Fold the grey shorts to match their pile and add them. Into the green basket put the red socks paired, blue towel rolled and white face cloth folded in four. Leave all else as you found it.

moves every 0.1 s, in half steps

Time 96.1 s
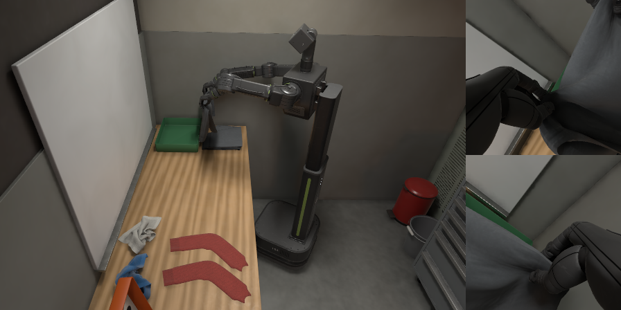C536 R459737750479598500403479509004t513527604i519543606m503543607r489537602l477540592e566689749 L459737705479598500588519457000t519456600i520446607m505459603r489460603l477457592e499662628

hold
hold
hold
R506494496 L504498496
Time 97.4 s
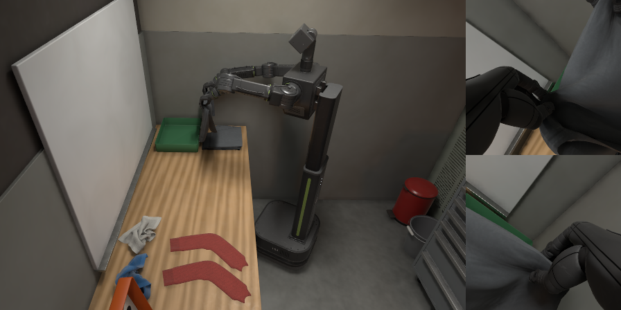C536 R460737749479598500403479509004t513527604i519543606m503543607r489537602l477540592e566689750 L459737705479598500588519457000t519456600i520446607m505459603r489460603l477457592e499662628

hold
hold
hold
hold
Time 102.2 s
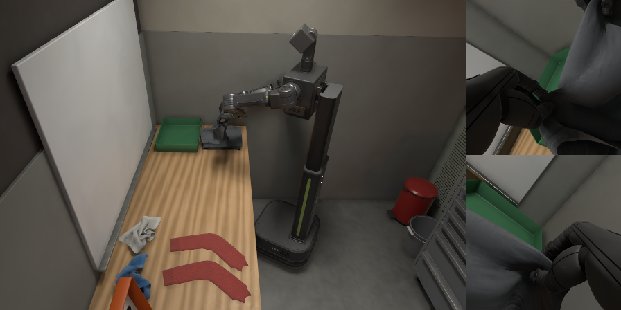C536 R486769750460592499409461509004t513527604i519543606m503544607r489537602l477540592e597717757 L485769706460592500579534449000t519456600i520446607m505459603r489460603l477457592e504693634

R460446494502500492500 L458448494500494492500
R456438492502500492500 L454440492502494490500e481454475
R456434490500500492500 L452436490502494492500e483454477
R458432490500500492500 L454434490502494492500e483450473
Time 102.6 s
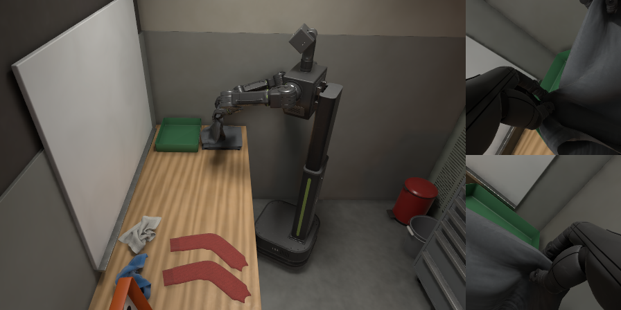C536 R479759749465594499407465509004t513527604i519543606m503544607r489537602l477540592e589709759 L477759705465594499582530452000t519456600i520446607m505459603r489460603l477457592e501686630

R458432490500500490500 L454432488502494492500e485452473
R458432488500500490500 L458434488502494490500
R461432486500500490500 L457432484502494492500
R461432482500500492500 L459432482502496492500
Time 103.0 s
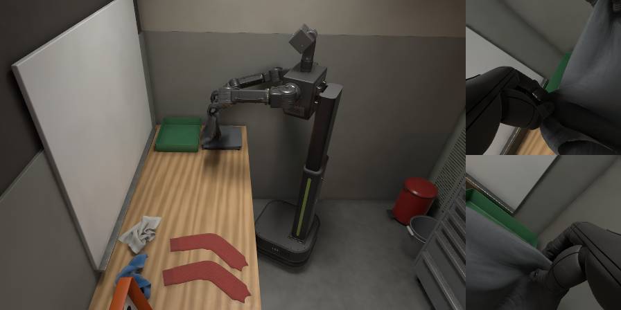C536 R472749747471596500405471509004t513527604i519543606m503544607r489537602l477540592e581701758 L470749703470595499585526455000t519456600i520446607m505459603r489460603l477457592e498679625

R463430481500500492500e451448482 L461432480502496492500
R465428483500502492500 L465430483500496492500
R468428487 L468430487500496492500
R474430491500500496500 L474432491e499460486
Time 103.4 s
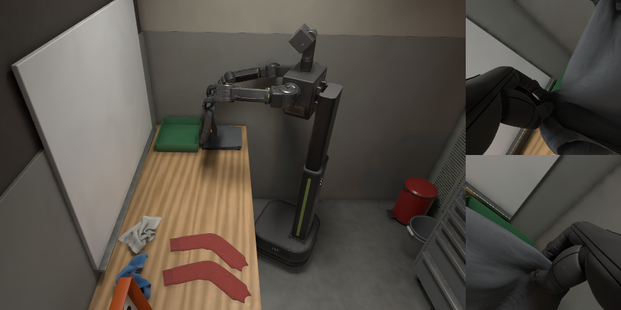C536 R465737745475597500404475510004t513527604i519543606m503544607r489537602l477540592e574692756 L464737700475597499587522457000t519456600i520446607m505459603r489460603l477457592e497672620

R482436495500500498500 L480434495e500460492
R488444498 L488446498
R494458500 L494458500
R498472500 L498472500
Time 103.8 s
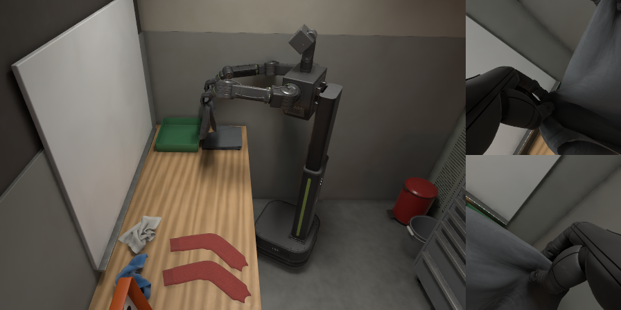C536 R463729744475597500403476509004t513527604i519543606m503543607r489537602l477540592e571688755 L461729700475597499588522457000t519456600i520446607m505459603r489460603l477457592e497666618

hold
hold
hold
hold
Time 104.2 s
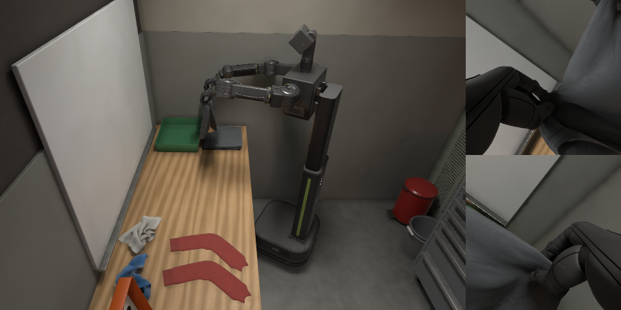C536 R462728744475597500404475509004t513527604i519543606m503543607r489537602l477540592e570687755 L461728700475597499588522457000t519456600i520446607m505459603r489460603l477457592e497665618

hold
hold
R506498498
hold
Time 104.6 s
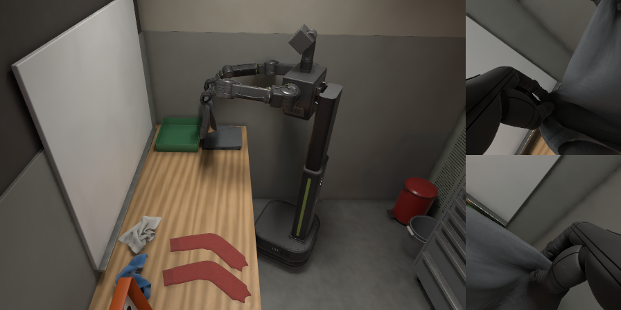C536 R463728744475597500404475509004t513527604i519543606m503543607r489537602l477540592e571687755 L461728700475597499588522457000t519456600i520446607m505459603r489460603l477457592e497665618

L504498500
hold
hold
L504498498
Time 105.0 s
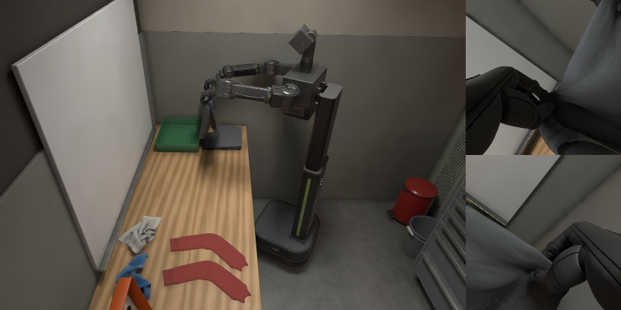C536 R463728745475597500404475509004t513527604i519543606m503543607r489537602l477540592e571687755 L461728700475597499588522457000t519456600i520446607m505459603r489460603l477457592e497665618

hold
B502501500
B508505500
B519511500
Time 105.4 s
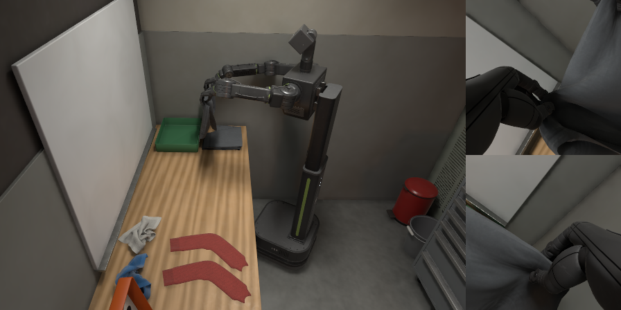C536 R461727745475597500404475509004t513527604i519543606m503543607r489537602l477540592e569687755 L460727700475597499588522457000t519456600i520446607m505459603r489460603l477457592e496665618

B530517500
B538521500
B543524500
B544525500
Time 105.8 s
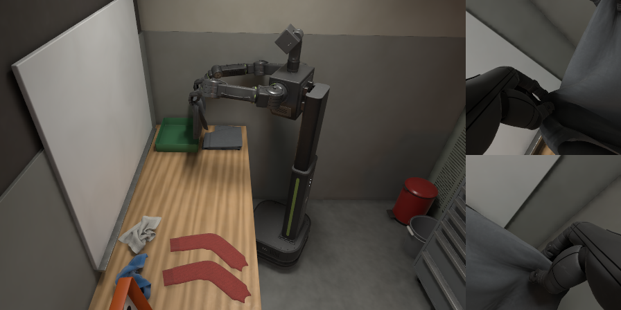C536 R441729744476597500403476509004t513527604i519543606m503543607r489537602l477540592e552687754 L440728700476597499588522457000t519456600i520446607m505459603r489460603l477457592e479665618

B542524500
B536520500
B527515500
B516509500
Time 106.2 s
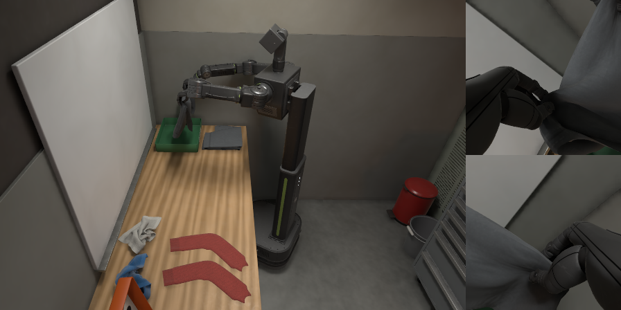C536 R425728744476597500403476509004t513527604i519543606m503543607r489537602l477540592e536687755 L424728699476597499588522457000t519456600i520446607m505459603r489460603l477457592e462665617

R512494500
L510494500
hold
hold
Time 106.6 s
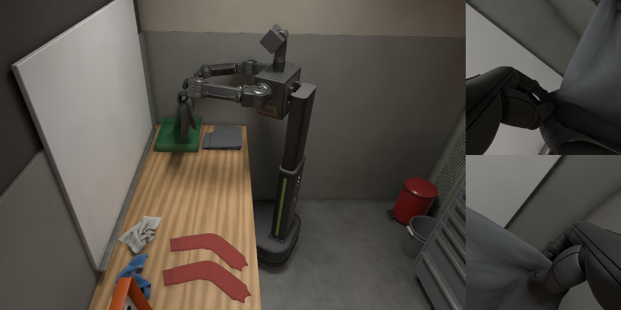C536 R427727744475597500404475509004t513527604i519543606m503543607r489537602l477540592e534687755 L425727700475597499588522457000t519456600i520446607m505459603r489460603l477457592e460665617

hold
hold
hold
hold
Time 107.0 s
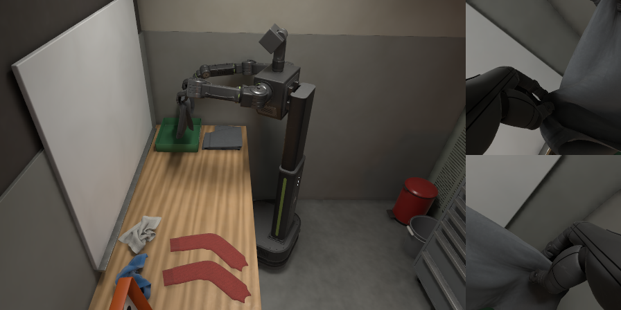C536 R425728744476597500403476509004t513527604i519543606m503543607r489537602l477540592e534687755 L424728700476597499588522457000t519456600i520446607m505459603r489460603l477457592e460665618

hold
hold
hold
hold
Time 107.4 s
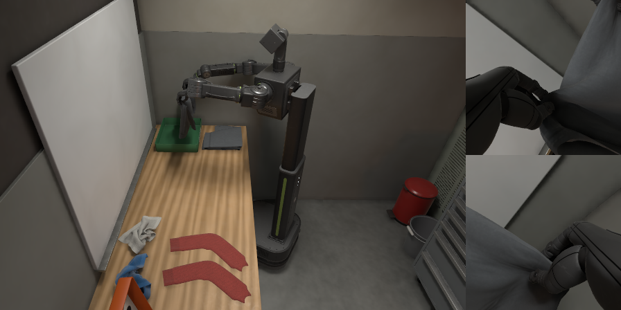C536 R426728744475597500404475509004t513527604i519543606m503543607r489537602l477540592e534687755 L424728700475597499588522457000t519456600i520446607m505459603r489460603l477457592e460665618

hold
R502508498 L502508498
R502520498500500502500 L502520496500500502500
R502536496500500504500 L502536496500500504500
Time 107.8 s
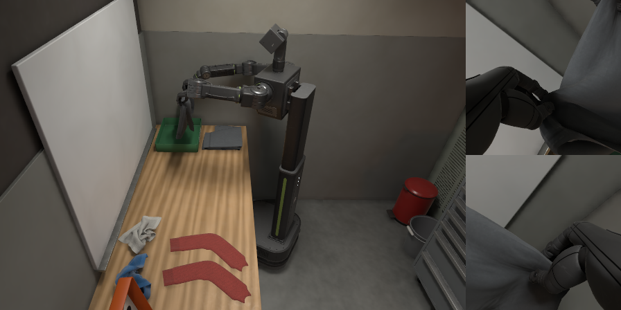C536 R425730744475597500404475509004t513527604i519543606m503543607r489537602l477540592e534688754 L424730700475597499588522457000t519456600i520446607m505459603r489460603l477457592e460666618

R502548496500500506500 L500548496500500506500
R502556496500500506500 L500556496502500506500
R502556498500500506500 L502558496502500506500
R502556498500500506500 L504558496502500506500e501532516
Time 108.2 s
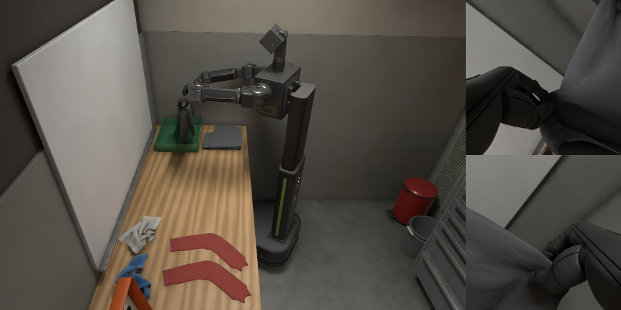C536 R425740744472596500404472509004t513527604i519543606m503544607r489537602l477540592e534693753 L424740699472596499587525457000t519456600i520446607m505459603r489460603l477457592e460672619

R504556496500500506500e499530484 L504556496500500506500e503534518
R506556496500500506500 L504556498500500506500e505534520
R508554498500500508500 L506554498500502506500
R512554498 L510554498500502506500
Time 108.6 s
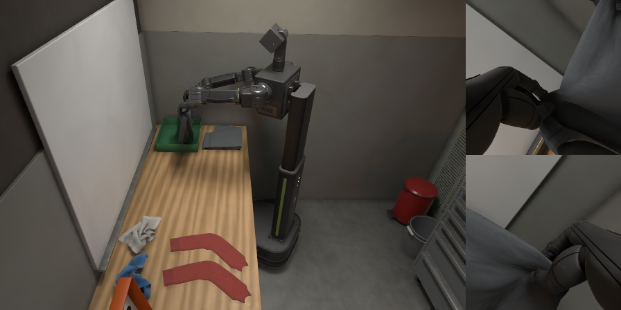C536 R425749744468595499405469509004t513527604i519543606m503544607r489537602l477540592e534698751 L424749699469595499586528457000t519456600i520446607m505459603r489460603l477457592e461677621

R514548499500500506500 L512550496500502506500
R512538498 L512538498
R512528498500500504500 L510528498500502504500
L508516500
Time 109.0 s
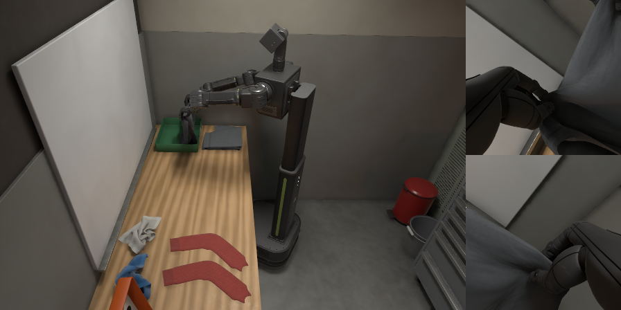C536 R427756744466594499406467509004t513527604i519543606m503544607r489537602l477540592e536703749 L425756699466594500585530456000t519456600i520446607m505459603r489460603l477457592e462683623

hold
hold
R504498498
hold
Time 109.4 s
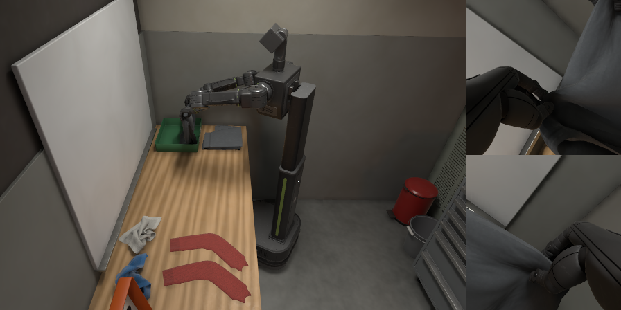C536 R427757744466594499406466509004t513527604i519543606m503544607r489537602l477540592e536704749 L425757699466594500584531456000t519456600i520446607m505459603r489460603l477457592e462684623

hold
hold
hold
hold
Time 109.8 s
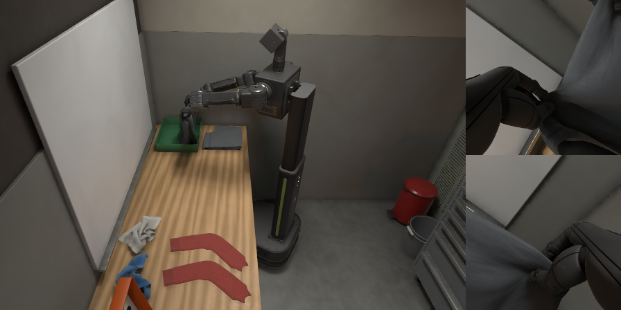C536 R427757744466594499406466509004t513527604i519543606m503544607r489537602l477540592e536704749 L425757699466594500584531456000t519456600i520446607m505459603r489460603l477457592e462684623

hold
hold
hold
hold
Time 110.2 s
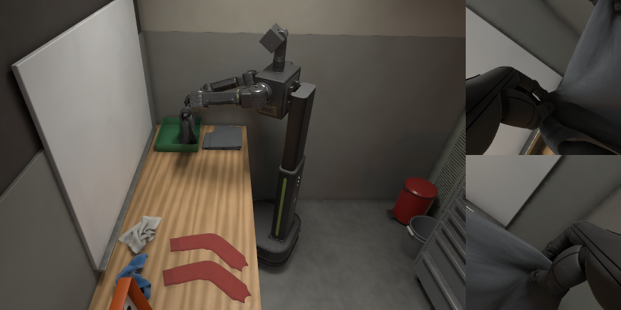C536 R427757744466594499406466509004t513527604i519543606m503544607r489537602l477540592e536704749 L425757699466594500584531456000t519456600i520446607m505459603r489460603l477457592e462684623

hold
hold
hold
hold
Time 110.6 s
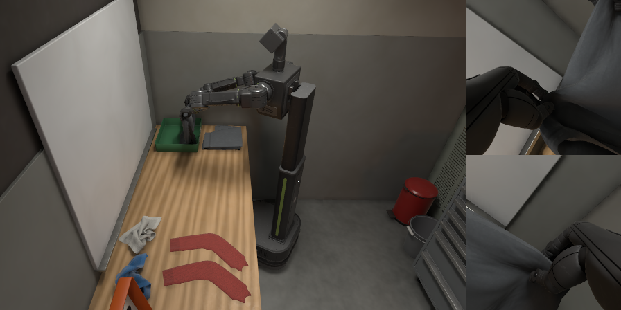C536 R427757744466594499406466509004t513527604i519543606m503544607r489537602l477540592e536704749 L425757699466594500584531456000t519456600i520446607m505459603r489460603l477457592e462684623

hold
hold
hold
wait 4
R512500496 L512500498
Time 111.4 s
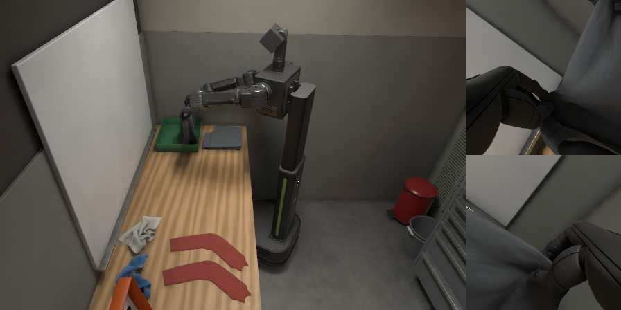C536 R427757744466594499406466509004t513527604i519543606m503544607r489537602l477540592e536704749 L425757699466594500584531456000t519456600i520446607m505459603r489460603l477457592e462684623

R524504497502500502500 L522504497500502502500
R538508498502500504500 L534508497
R546510500 L544510498498502504500e502504508
R552512498500500504500 L550512500498502504500
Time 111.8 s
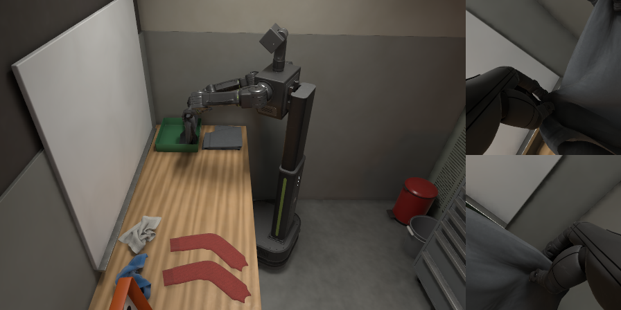C536 R432758744465594500407465509004t513527604i519543606m503544607r489537602l477540592e541707752 L431758699465593500583531455000t519456600i520446607m505459603r489460603l477457592e462685623

R552514498500500504500 L552514500498504504500
R552516498500500506500 L552516500498504504500
R552518498 L550518498498504504500
R552518498500500504500 L550518498
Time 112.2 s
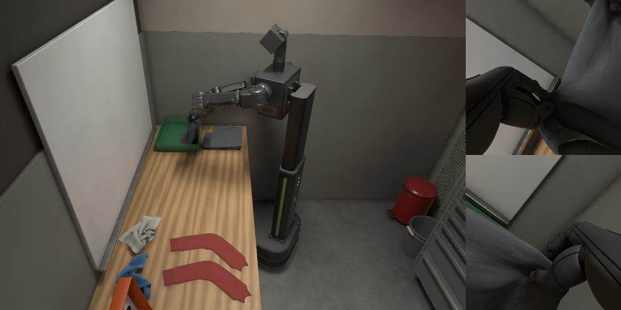C536 R441761744462593500408462509004t513527604i519543606m503544607r489537602l477540592e550713755 L439761699462593499582533453000t519456600i520446607m505459603r489460603l477457592e463687625

R550518498500500504500 L550518498498504504500e507516516
R550518498500500504500 L550518498e507514518
R550520500500500504500 L550518500498504504500
R550520500500500504500 L550520500
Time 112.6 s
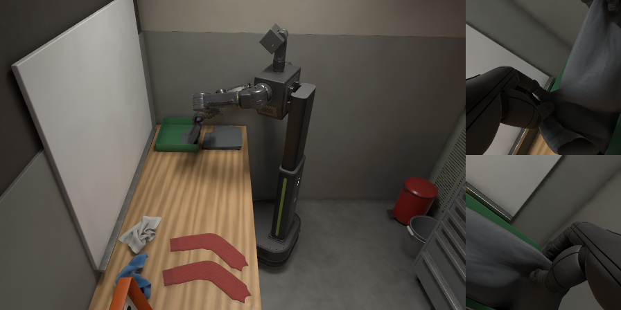C536 R449765744460592500409460509004t513527604i519543606m503544607r489537602l477540592e558717757 L447765699460592499580534451000t519456600i520446607m505459603r489460603l477457592e464689627

R548520500500500504500 L548522498498504504500
R548520498500500504500 L550522500e511514524
R548522498500500504500 L550522500500504504500e514480557
R548522498500500504500 L550524500e521454585
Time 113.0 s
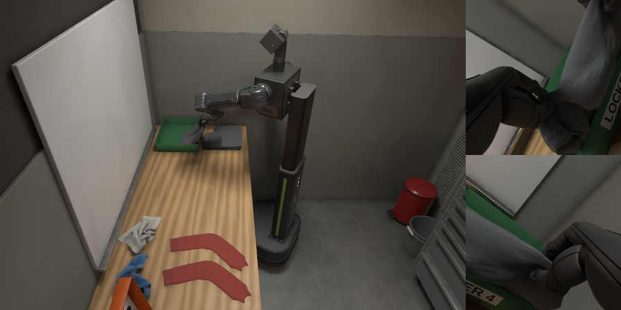C536 R456769744458591500409459509004t513527604i519543606m503544607r489537602l477540592e567721758 L455769700459591500578535449000t519456600i520446607m505459603r489460603l477457592e465692632

R548524500500500504500 L546522498498502504500e530444601
R544522500500500504500 L542522498e534456591
R540522500 L538518498498502504500e537468580
R532516497 L532514497498502502500e532480559
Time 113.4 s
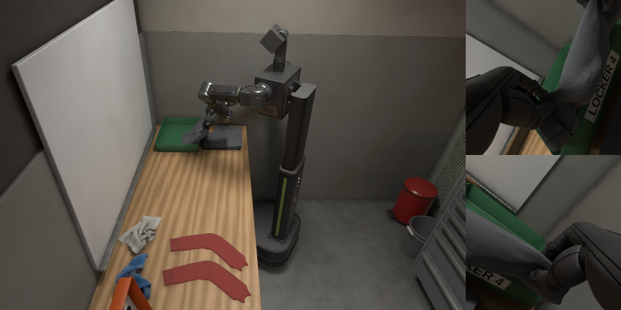C536 R463773744457590500410457509004t513527604i519543606m503544607r489538602l477540592e574724757 L462773700457590500577537448000t519456600i520446607m505459603r489460603l477457592e471684647

R524512497500500502500 L524510497e526486545
R516506497 L514506497e515492525
Le509498514
hold
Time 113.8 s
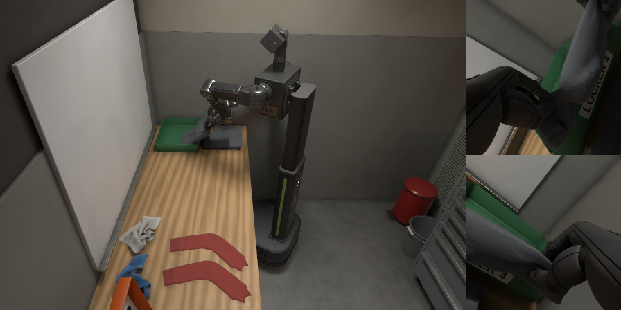C536 R466774744456590499411456509004t513527604i519543606m503544607r489538602l477540592e577725756 L464774700456590499577536447000t519456600i520446607m505459603r489460603l477457592e474682653

hold
L502498498
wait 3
R500498496
R498498496 L500498496
hold
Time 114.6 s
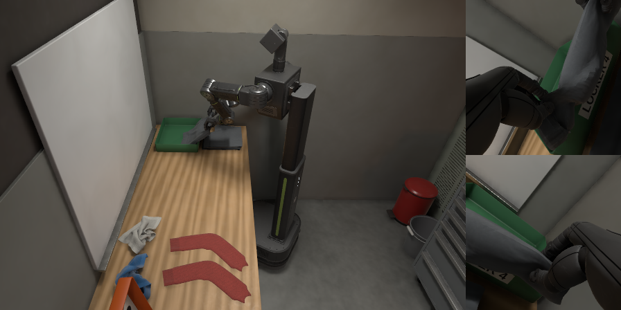C536 R466774744456590499411456509004t513527604i519543606m503544607r489538602l477540592e577725756 L464774700457590499577536447000t519456600i520446607m505459603r489460603l477457592e474682653

hold
hold
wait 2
B499499500
B491495500
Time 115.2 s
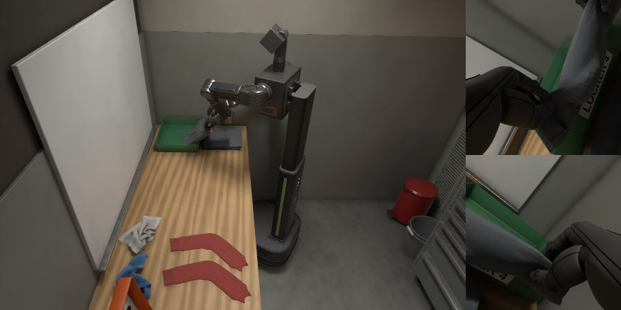C536 R466774744456590499410456509004t513527604i519543606m503544607r489538602l477540592e577725756 L464774700457590499577536447000t519456600i520446607m505459603r489460603l477457592e474682653

B478488500
R508494498 B465480501
B455475501
B450472500
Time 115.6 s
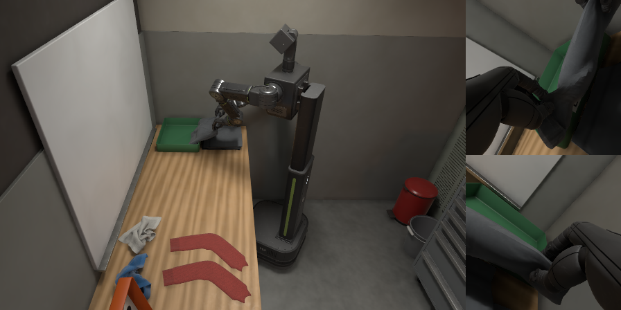C536 R483774744456590499410456509004t513527604i519543606m503544607r489538602l477540592e592725757 L482774699457590499577536447000t519456600i520446607m505459603r489460603l477457592e488682653

Ri495474485 L506496500500500502500 B450472500
L498500500 B457475500
B468482501
B482490500
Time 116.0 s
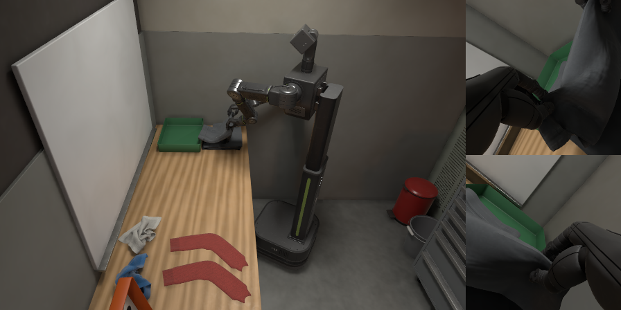C536 R503774745456590499411456509004t513527604i519543606m503544607r489538602l477540592e611725757 L502773700456590499576537447000t519456600i520446607m505459603r489460603l477457592e509682653

hold
hold
hold
hold
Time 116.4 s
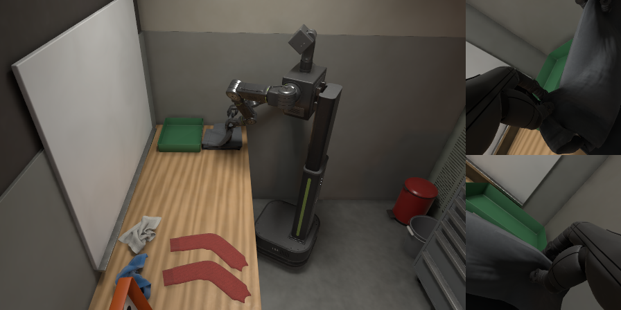C536 R501775744456590499410457509004t513527604i519543606m503544607r489538602l477540592e613725757 L500774700457590499577536447000t519456600i520446607m505459603r489460603l477457592e511682653

hold
hold
hold
hold
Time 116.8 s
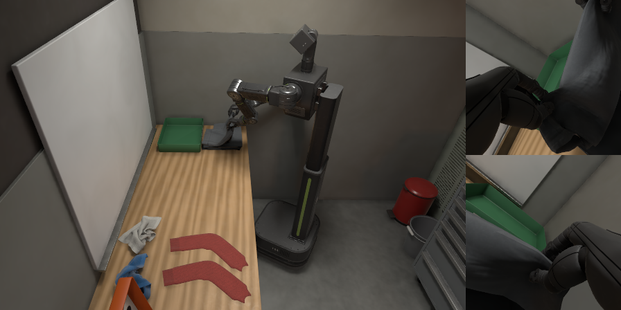C536 R503774745456590499411456509004t513527604i519543606m503544607r489538602l477540592e614725757 L502774700456590499576537447000t519456600i520446607m505459603r489460603l477457592e511682654

hold
hold
hold
hold
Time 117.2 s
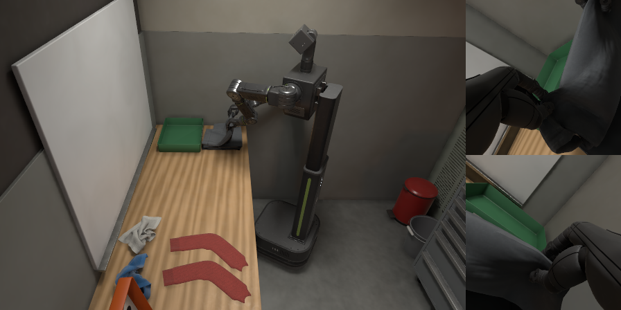C536 R502774744456590499410456509004t513527604i519543606m503544607r489538602l477540592e613725757 L501774700456590499577537447000t519456600i520446607m505459603r489460603l477457592e511682654

L500498498
R496498498 L496498498 B498499500
R490498498 L490498498 B496498500
R484498497 L486498497 B494496500
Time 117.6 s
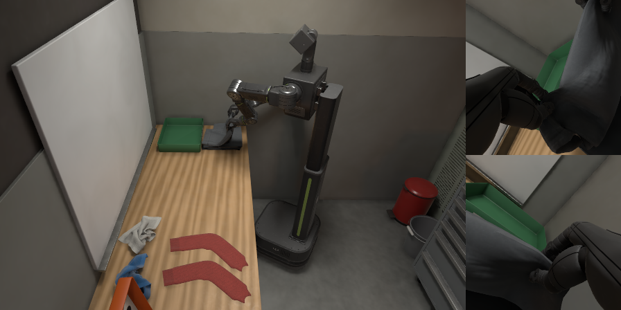C536 R502774745456590499410456509004t513527604i519543606m503544607r489538602l477540592e614725757 L501774700456590499577537447000t519456600i520446607m505459603r489460603l477457592e512682653

R482496495 L482498497 B492495500
R476496497 L476498497 B490494500
R472496497 L472498497 B489494500
R468498497 L468498497 B488493500
